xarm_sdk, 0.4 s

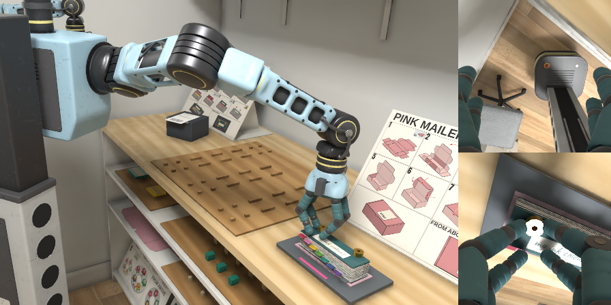R 71 -698 66, -8 2 -100, -18 -98 0, 12, tips 18 -14 131, 19 15 131, -19 14 131, -19 -15 130. L 415 222 237, 0 0 -100, 0 -100 0, 112, tips 19 66 131, 19 -66 131, -19 -66 131, -19 66 131. Base. Camera -738 -813 538, 86 35 -36, 39 -92 4
right.set_servo_cartesian([71.5, -697.6, 66.0, -179.8, 4.8, -10.4])
right.set_gripper_position(94)
right.move_thumb(18.4, -13.7, 130.9)
right.move_index(18.6, 14.8, 131.0)
right.move_middle(-18.6, 13.9, 130.8)
right.move_ring(-18.6, -15.5, 130.4)
left.set_servo_cartesian([415.5, 222.0, 237.1, -180.0, 0.1, 0.0])
left.set_gripper_position(850)
left.move_thumb(18.6, 66.1, 131.0)
left.move_index(18.6, -66.1, 131.0)
left.move_middle(-18.6, -66.1, 131.0)
left.move_ring(-18.6, 66.1, 131.0)
base.move(0.0, 0.0, 0.0)

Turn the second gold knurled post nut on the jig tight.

right.set_servo_cartesian([84.4, -683.1, 66.4, -180.0, 4.8, -76.3])
right.set_gripper_position(0)
right.move_thumb(18.4, -6.8, 128.9)
right.move_index(18.6, 5.0, 128.1)
right.move_middle(-18.6, 5.8, 127.7)
right.move_ring(-18.6, -7.3, 128.3)
left.set_servo_cartesian([415.6, 222.0, 237.1, -180.0, 0.2, 0.0])
base.move(0.1, 0.0, 0.0)
